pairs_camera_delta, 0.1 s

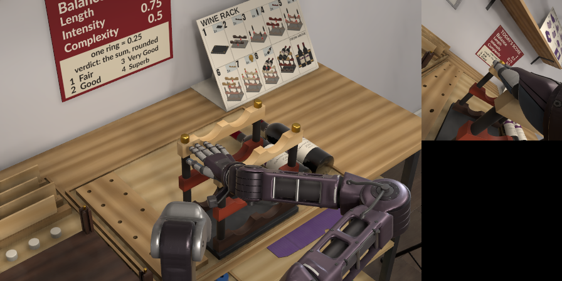R -4 93 1501, -20 48 86, -42 -83 37, 24, tips 47 87 62, 22 121 81, 4 127 89, -15 122 82, -33 103 71. Base. Camera 1209, -1 -79 -61

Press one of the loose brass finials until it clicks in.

position x=+1 y=+12 z=+9 rotation rx=-0.3 ry=+0.0 rz=+0.3 thumb thumb_x=+0 thumb_y=+0 thumb_z=+1 index index_x=+0 index_y=+0 index_z=+0 middle middle_x=+0 middle_y=+3 middle_z=-4 ring ring_x=+0 ring_y=+0 ring_z=+0 little little_x=+0 little_y=+0 little_z=+0 | base forward=+0 left=+0 turn_left=+0.0
